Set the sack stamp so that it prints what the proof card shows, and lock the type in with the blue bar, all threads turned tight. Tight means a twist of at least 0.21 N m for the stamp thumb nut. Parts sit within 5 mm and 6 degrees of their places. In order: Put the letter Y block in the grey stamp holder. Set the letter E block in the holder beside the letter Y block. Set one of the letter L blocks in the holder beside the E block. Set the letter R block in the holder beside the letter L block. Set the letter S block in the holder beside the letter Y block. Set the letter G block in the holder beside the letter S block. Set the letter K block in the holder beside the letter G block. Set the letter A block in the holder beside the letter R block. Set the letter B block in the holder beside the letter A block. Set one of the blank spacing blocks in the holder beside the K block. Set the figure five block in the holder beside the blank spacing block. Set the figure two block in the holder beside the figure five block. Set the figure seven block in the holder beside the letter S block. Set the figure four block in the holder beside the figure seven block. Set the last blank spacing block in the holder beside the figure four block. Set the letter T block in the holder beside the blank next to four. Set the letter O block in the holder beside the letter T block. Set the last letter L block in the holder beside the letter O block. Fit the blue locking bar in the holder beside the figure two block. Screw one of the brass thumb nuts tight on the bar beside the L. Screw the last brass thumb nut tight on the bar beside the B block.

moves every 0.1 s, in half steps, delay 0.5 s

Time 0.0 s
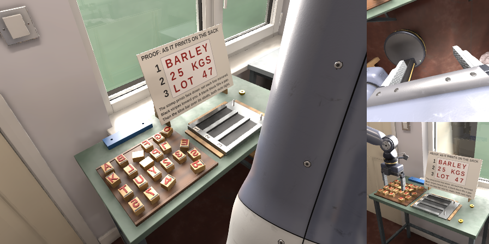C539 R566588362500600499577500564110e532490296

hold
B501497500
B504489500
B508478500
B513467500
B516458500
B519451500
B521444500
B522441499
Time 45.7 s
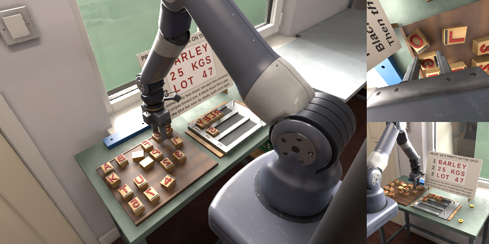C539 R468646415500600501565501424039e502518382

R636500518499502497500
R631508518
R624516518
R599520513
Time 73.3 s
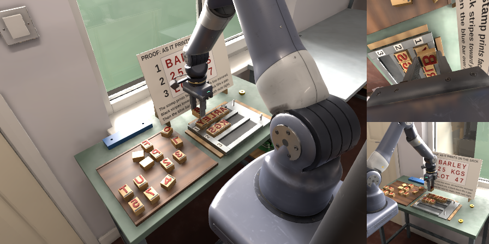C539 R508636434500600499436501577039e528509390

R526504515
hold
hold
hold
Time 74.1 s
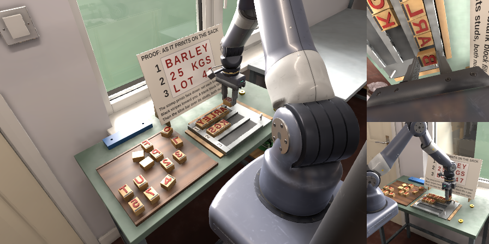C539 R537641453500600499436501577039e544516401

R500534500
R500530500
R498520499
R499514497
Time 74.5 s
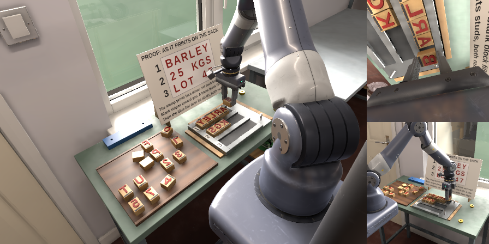C539 R537641453500600499436500577039e544516401

R498508496
hold
R499500497500500500510
hold
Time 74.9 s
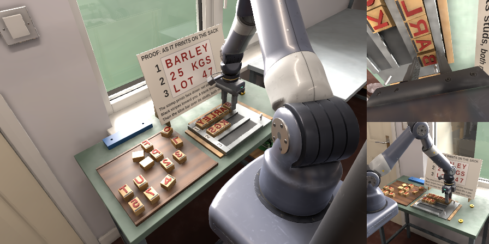C539 R537648453500600500436500577039e544520404

hold
hold
hold
hold
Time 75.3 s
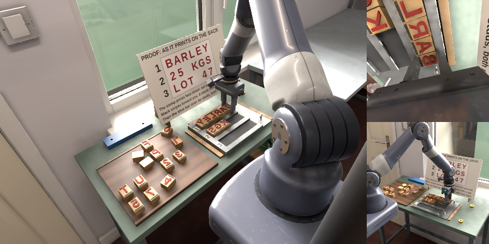C539 R537649453500600500436500577040e543521405

hold
R499500497
R498500496
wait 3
R501474498
R496452495501498498500
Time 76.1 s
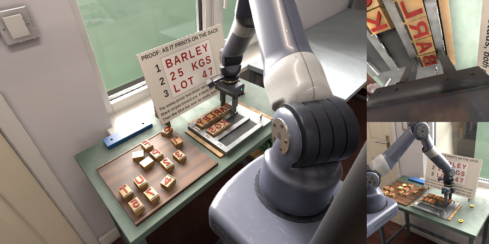C539 R537649452500600500436500577049e543521405

R476452481501492498500
R452466464500484500500
R426476449500474500500
R409484438500468500500
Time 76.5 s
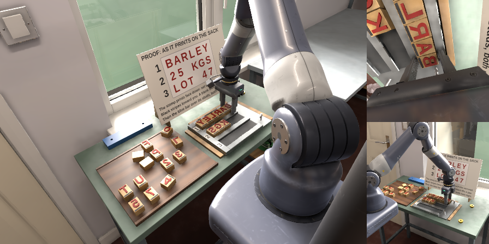C539 R536649452500600500436500577049e543521405

R399490430500464500500
R398494429500464500500
R399496430499464502500
R402498430499466502500
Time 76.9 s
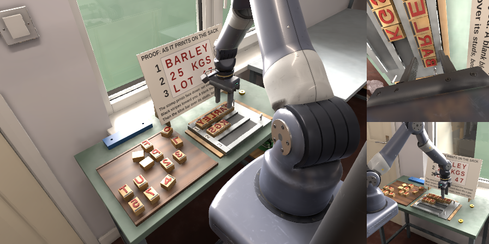C539 R529640447500600501429500571049e540514399

R399498428499464502500
R399498431499464502500
R399500430500464500500
R401500432500466500500
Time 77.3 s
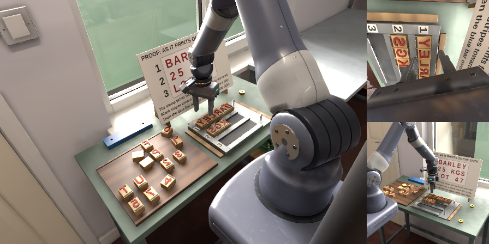C539 R508638433501600501413500550049e528509390

R399504430499466502500
R402510430499466502500
R405518434499466502500
R410522437499468502500
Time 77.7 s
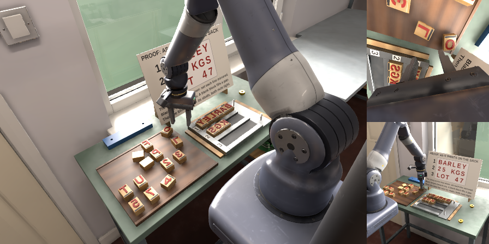C539 R486638418501600501403500525049e516508382

R432522450499476502500
R453516465499482502500
R477506484
hold
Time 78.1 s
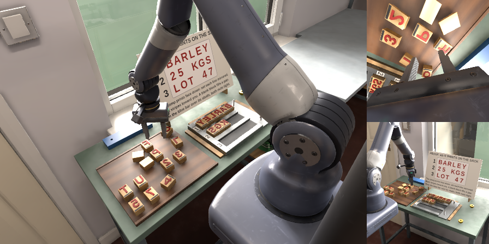C539 R464640403501600501400501499049e503510373

hold
R502498501500500500500
hold
hold
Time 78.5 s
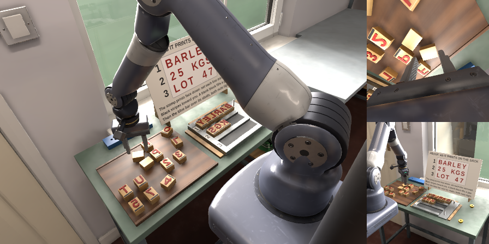C539 R451644393500600501402500482049e493516368

hold
hold
hold
R504498500
hold
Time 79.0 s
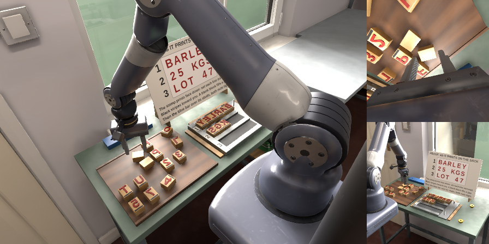C539 R450644393500600500402500482049e493516368

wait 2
R502514501
R503526499
R503528499
R503522499
R500514500
hold
